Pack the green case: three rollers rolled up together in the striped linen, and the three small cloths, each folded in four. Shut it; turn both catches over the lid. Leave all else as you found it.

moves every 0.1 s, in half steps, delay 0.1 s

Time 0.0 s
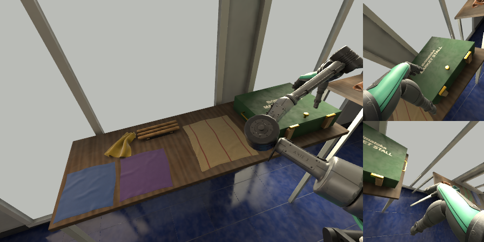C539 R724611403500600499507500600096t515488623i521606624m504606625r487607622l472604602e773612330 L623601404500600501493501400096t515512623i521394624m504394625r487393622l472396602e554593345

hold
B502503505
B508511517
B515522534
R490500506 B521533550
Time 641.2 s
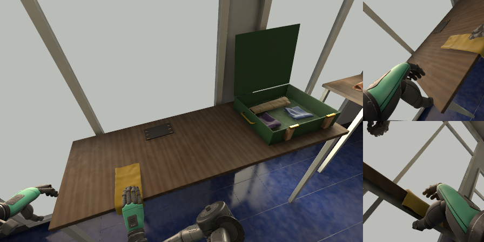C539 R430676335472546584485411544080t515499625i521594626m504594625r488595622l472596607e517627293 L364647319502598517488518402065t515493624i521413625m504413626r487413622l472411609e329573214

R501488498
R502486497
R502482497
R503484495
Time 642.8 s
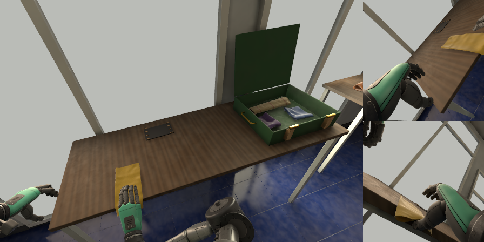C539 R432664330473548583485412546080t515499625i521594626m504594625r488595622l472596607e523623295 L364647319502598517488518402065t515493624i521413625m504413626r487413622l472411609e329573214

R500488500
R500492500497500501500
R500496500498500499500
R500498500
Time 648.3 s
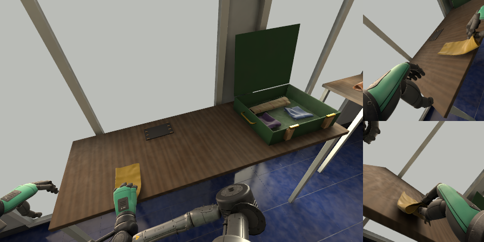C539 R431655333480575562476434572000t515537625i520551626m506551626r488547621l473549610e529614300 L366641319506598519476520405065t515493624i521413625m504413626r487413622l472411609e328572213

R489454531482500495500e496466523 L508480502503512499500
R488454532481500494500 L507480500503512499500
R489452531481500494500 L507482500501512498500
R489452531482500495500 L508480502501512498500
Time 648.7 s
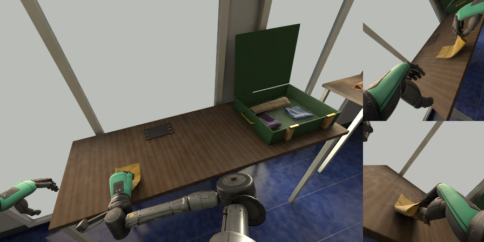C539 R429645340483584551474446580000t515537625i520551626m506551626r488547621l473549610e529606305 L368637320508598520468522408065t515493624i521413625m504413626r487413622l472411609e328571212

R490452529484500496500 L508480502501510498500
R491452532484500496500 L508480502504510498500
R492452530484500496500 L507482500504512498500
R490452529484500496500e486466517 L506482501503512499500
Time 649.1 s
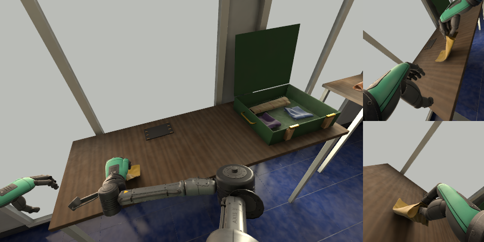C539 R427636346487590541472457586000t515537625i520551626m506551626r488547621l473549610e527601308 L370633320511597521461524411065t515493624i521413625m504413626r487413622l472411609e328571212

R489452528484500496500 L508482502501512498500
R490450529484500496500 L508480502501510498500
R491452527487500495500 L508480502503510499500
R491452527487500495500 L508480502503512499500
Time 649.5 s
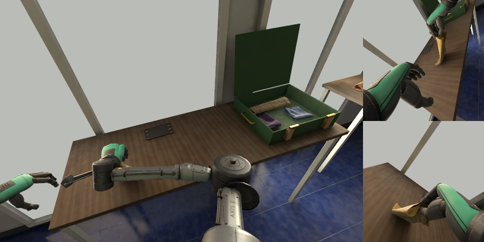C539 R425628350489594532471466590000t515537625i520551626m506551626r488547621l473549610e524596311 L371630320513597521455525414065t515493624i521413625m504413626r487413622l472411609e329571212

R492452526487500495500 L508480502504512498500
R494452527486500497500 L506482501502512497500
R498450524488500498500 L506480501501512498500
R503448523488500498500e488468509 L508480502501512498500
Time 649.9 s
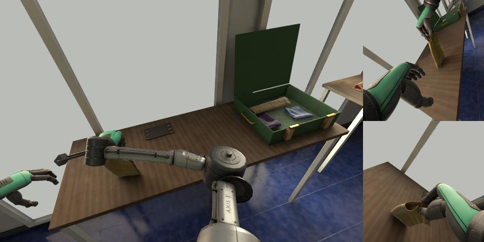C539 R424617356493597522470477593000t515537625i520551626m506551626r488547621l473549610e519590314 L373625321516596522448527419065t515493624i521413625m504413626r487413622l472411609e329571213

R511450520489500496500e493468508 L509480501503510499500
R515450518490500497500e499470506 L509482501503510499500
R520452514492500498500 L508480502503512499500
R524452514494500499500 L508480502502512497500
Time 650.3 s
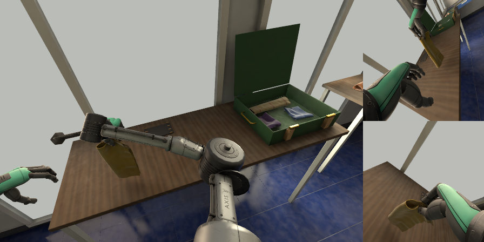C539 R426609359495599515469484594000t515537625i520551626m506551626r488547621l473549610e518586315 L374622321518596522443528423065t515493624i521413625m504413626r487413622l472411609e329571213

R530456512495500497500 L506480501502512497500e500494507
R532456512495500497500 L506480501503510499500e500492507
R535460511494500499500 L508480502503510499500e501492510
R538464510 L509482501503512499500
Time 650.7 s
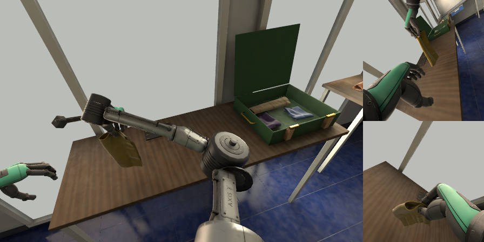C539 R432599362497599510469489595000t515537625i520551626m506551626r488547621l473549610e521580315 L376618322521595522436531429065t515493624i521413625m504413626r487413622l472411609e329570215

R541466512498500499500 L508480502503512499500
R544472511498500499500 L508482502501512498500
R547476511 L508480502501512498500
R549478512 L508480502503510499500
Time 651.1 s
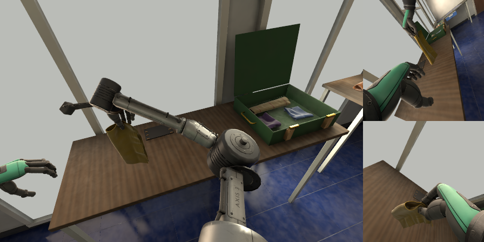C539 R440592365497600509469491595000t515537625i520551626m506551626r488547621l473549610e527579314 L378614322524595521431532435065t515493624i521413625m504413626r487413622l472411609e329569217

R544482511 L506482501503510499500
R539486508 L506484501501508498500
R528490507 L504488500501508498500
R522492506 L502494501
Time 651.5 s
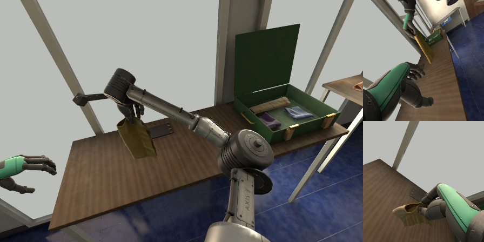C539 R449589367497600508469491595000t515537625i520551626m506551626r488547621l473549610e532578312 L379610322526594521427533440065t515493624i521413625m504413626r487413622l472411609e329569219

L500496500
hold
hold
hold
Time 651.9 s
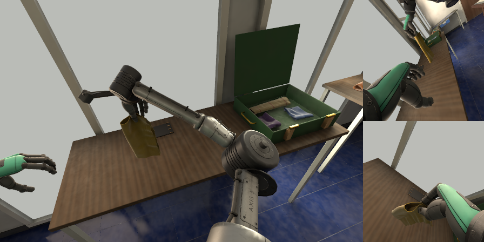C539 R451588367497600508469491595000t515537625i520551626m506551626r488547621l473549610e533578312 L379610322526594521426534442065t515493624i521413625m504413626r487413622l472411609e329569219

hold
hold
hold
hold
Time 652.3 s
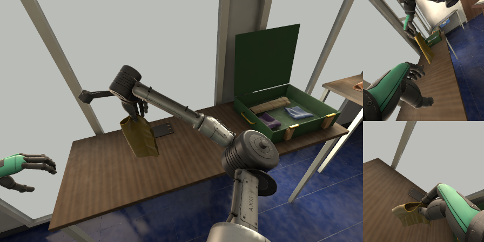C539 R451588367497600508469491595000t515537625i520551626m506551626r488547621l473549610e533578312 L379610322526594521426534442065t515493624i521413625m504413626r487413622l472411609e329569219

hold
hold
hold
hold
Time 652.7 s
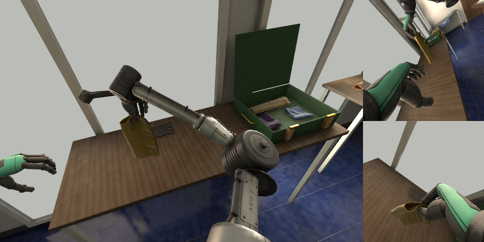C539 R451588367497600508469491595000t515537625i520551626m506551626r488547621l473549610e533578312 L379610322526594521426534442065t515493624i521413625m504413626r487413622l472411609e329569219

hold
hold
hold
hold
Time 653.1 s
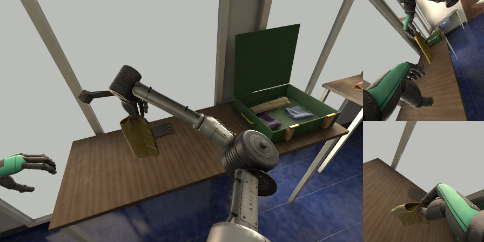C539 R451588367497600508469491595000t515537625i520551626m506551626r488547621l473549610e533578312 L379610322526594521426534441065t515493624i521413625m504413626r487413622l472411609e329569219

B500499500
B500496500
B501491500
B501485500
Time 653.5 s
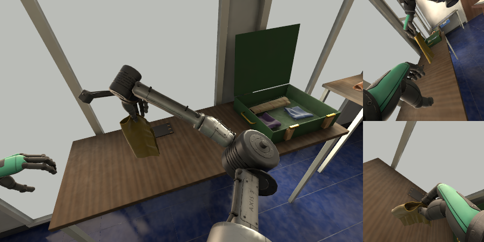C539 R452588367497600508469491595000t515537625i520551626m506551626r488547621l473549610e534578312 L380610323527594521426534442065t515493624i521413625m504413626r487413622l472411609e331569220

B502480500
B502474500
B503469499
B503464499
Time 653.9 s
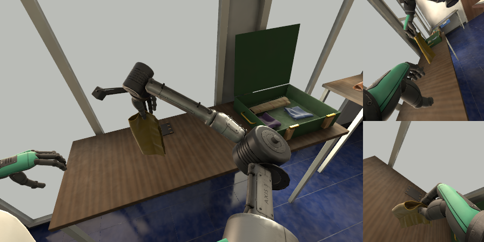C539 R461588371497600508469491595000t515537625i520551626m506551626r488547621l473549610e543578316 L390610327527594521426534442065t515493624i521413625m504413626r487413622l472411609e340569223

B504460499
B505455500
B505450500
B505446500
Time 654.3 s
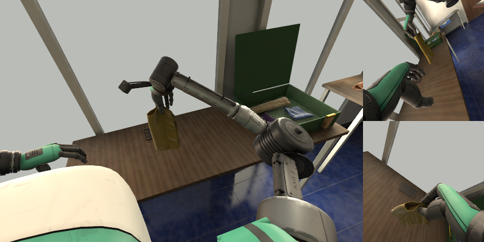C539 R477588379497600508469491595000t515537625i520551626m506551626r488547621l473549610e560578323 L406610334527594521426534442065t515493624i521413625m504413626r487413622l472411609e356569231

B505442499
B506439499
B506436499
B506434499
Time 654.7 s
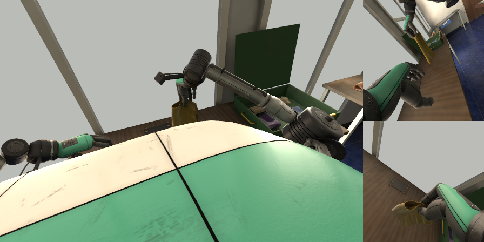C539 R500588388497600508470491595000t515537625i520551626m506551626r488547621l473549610e582578333 L429610344527594521426534442065t515493624i521413625m504413626r487413622l472411609e378569241

R502500501 L502500501 B506431499
B507429499
B507427499
B507427499
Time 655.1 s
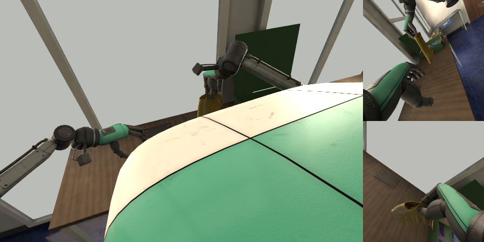C539 R527588400497600508470491595000t515537625i520551626m506551626r488547621l473549610e608578344 L455610355527594521426534442065t515493624i521413625m504413626r487413622l472411609e404569252

B507426499
B507425499
B507425499
B507426499
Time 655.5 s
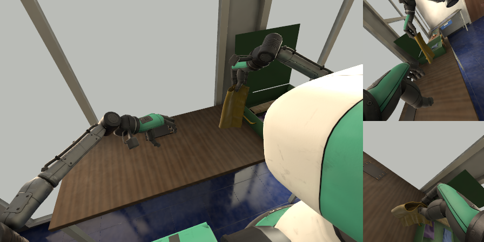C539 R555588411497600508470491595000t515537625i520551626m506551626r488547621l473549610e636578355 L483610367527594521426534442065t515493624i521413625m504413626r487413622l472411609e432569264

B507427499
B506428499
B506430499
B506432499
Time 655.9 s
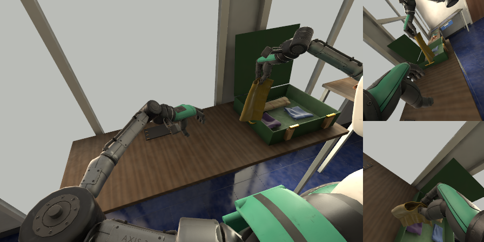C539 R582588423497600508470491595000t515537625i520551626m506551626r488547621l473549610e663578366 L510610379527594521426534442065t515493624i521413625m504413626r487413622l472411609e459569276

B506435500
B506438500
B506441499
B505444499
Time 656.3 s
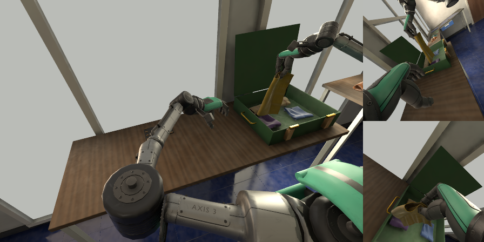C539 R606588433497600508470491595000t515537625i520551626m506551626r488547621l473549610e687578376 L534610389527594521425534443065t515493624i521413625m504413626r487413622l472411609e482569286

B505448499
B505452500
B504457499
B503462500
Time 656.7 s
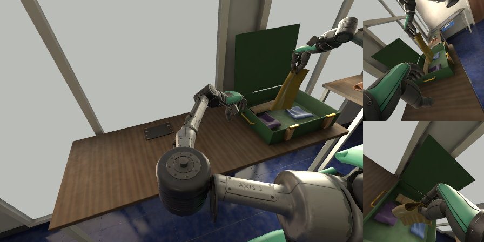C539 R623588440497600508471491595000t515537625i520551626m506551626r488547621l473549610e701578382 L551610396527594521425534443065t515493624i521413625m504413626r487413622l472411609e496569293

B503466499
B503471500
B502477500
B502483500
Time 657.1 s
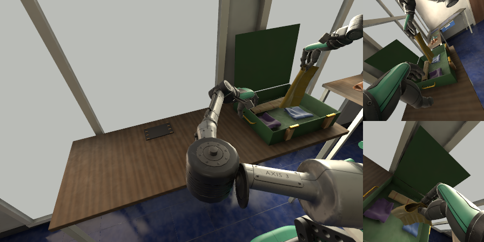C539 R636589445497600508471491595000t515537625i520551626m506551626r488547621l473549610e717578388 L564610401527594521425534443065t515493624i521413625m504413626r487413622l472411609e511569299

B501488499
B501493500
hold
hold
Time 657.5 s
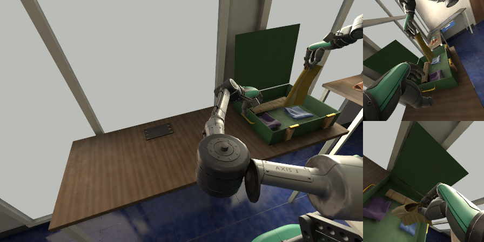C539 R639588446497600508471491595000t515537625i520551626m506551626r488547621l473549610e720578389 L567610403527594521425534443065t515493624i521413625m504413626r487413622l472411609e515569300

hold
hold
hold
hold
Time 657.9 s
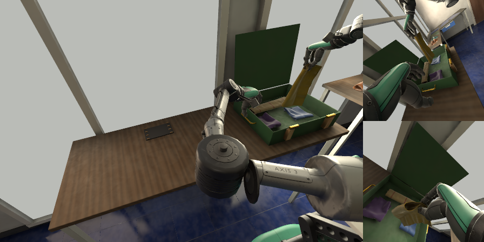C539 R639588446497600508471491595000t515537625i520551626m506551626r488547621l473549610e720578389 L566610403527594521425534443065t515493624i521413625m504413626r487413622l472411609e515569300

hold
hold
hold
hold
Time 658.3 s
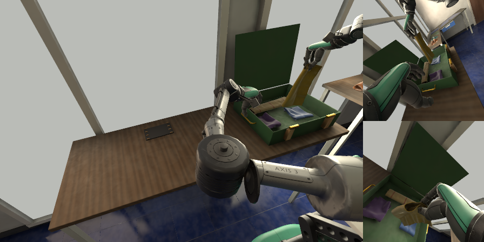C539 R639588446497600508471491595000t515537625i520551626m506551626r488547621l473549610e720578389 L566610403527594521425534443065t515493624i521413625m504413626r487413622l472411609e515569300

hold
hold
hold
hold
hold
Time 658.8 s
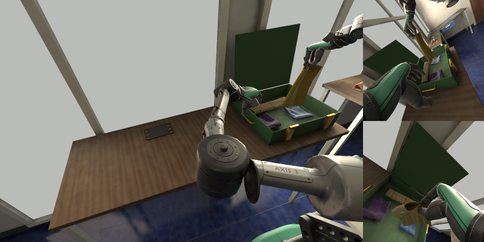C539 R639588446497600508471491595000t515537625i520551626m506551626r488547621l473549610e720578389 L566610403527594521425534443065t515493624i521413625m504413626r487413622l472411609e515569300

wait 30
R497502505
R494506515
R488512525
R487514531502498501500
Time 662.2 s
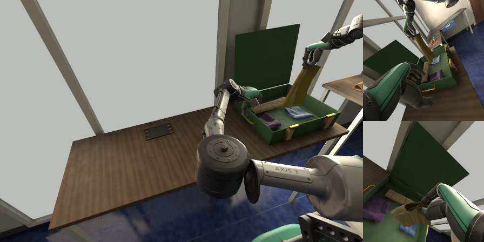C539 R637590449497600508471491595000t515537625i520551626m506551626r488547621l473549610e718578390 L567610403527594521425534443065t515493624i521413625m504413626r487413622l472411609e515569300

R485516535
R485516535
R483516534
R485518535503498499500
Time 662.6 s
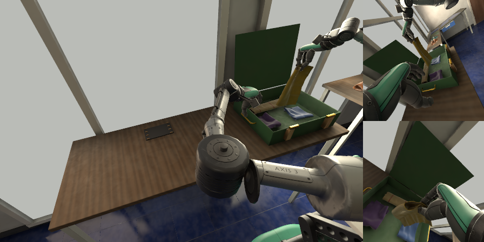C539 R634593456497600509470491595000t515537625i520551626m506551626r488547621l473549610e714579391 L567610403527594521425534443065t515493624i521413625m504413626r487413622l472411609e515569300

R487522531
R489526528502498501500
R491530525502498501500
R493532524503498502500
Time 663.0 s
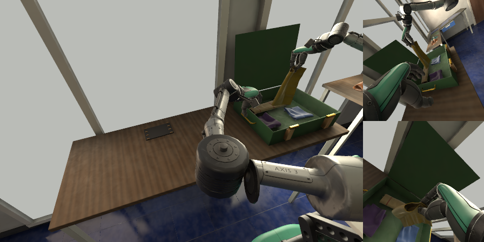C539 R632597461497600509468490594000t515537625i520551626m506551626r488547621l473549610e711580392 L566610403527594521425534443065t515493624i521413625m504413626r487413622l472411609e515569300

R494536519502498501500
R495536518502498501500
R496532516502498501500
R497528514502498501500
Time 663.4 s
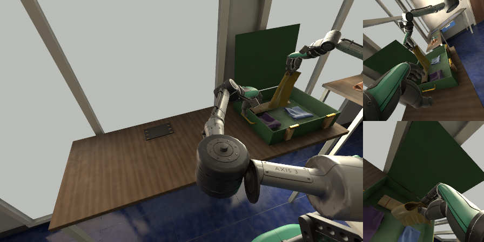C539 R630605466496599511467489594000t515537625i520551626m506551626r488547621l473549610e709584392 L566610403527594521425534443065t515493624i521413625m504413626r487413622l472411609e515569300

R496522511502498501500
R498514508
R498508503
hold
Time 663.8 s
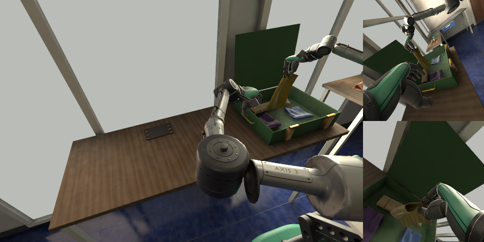C539 R630609468496599511466488593000t515537625i520551626m506551626r488547621l473549610e708586392 L566610403527594521425534443065t515493624i521413625m504413626r487413622l472411609e515569300

hold
hold
hold
hold
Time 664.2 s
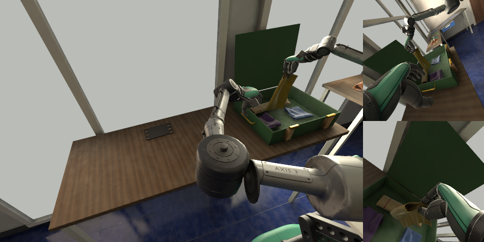C539 R630609468496599511466488593000t515537625i520551626m506551626r488547621l473549610e708586392 L566610403527594521425534443065t515493624i521413625m504413626r487413622l472411609e515569300

R501504498
R502510497
R503518495e508502498
R503522495
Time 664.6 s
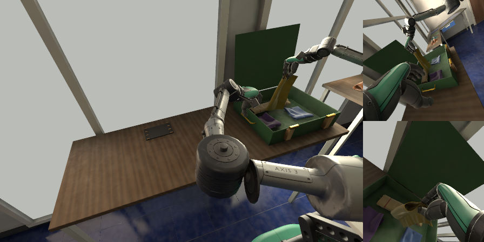C539 R630611467495599511466488593000t515537625i520551626m506551626r488547621l473549610e709586392 L566610403527594521425534443065t515493624i521413625m504413626r487413622l472411609e515569300

R503522490
R502524488
R504522484503500499500
R507522483
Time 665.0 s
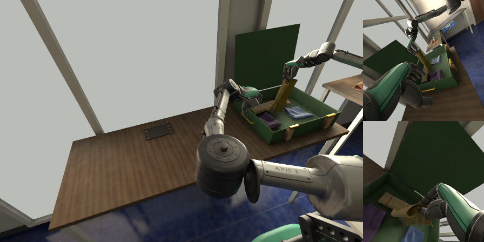C539 R630615465495599512466488593000t515537625i520551626m506551626r488547621l473549610e711588391 L566610403527594521425534443065t515493624i521413625m504413626r487413622l472411609e515569300

R506518481502500501500
R506516481
R506516481
R506516481500502500500
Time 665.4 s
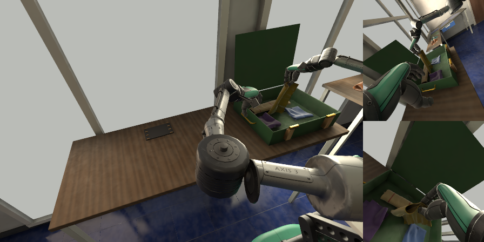C539 R632619462495599513466486593000t515537625i520551626m506551626r488547621l473549610e715590389 L566610403527594521425534443065t515493624i521413625m504413626r487413622l472411609e515569300

R507516479
R507516479
R507516479
R507516479498502499500
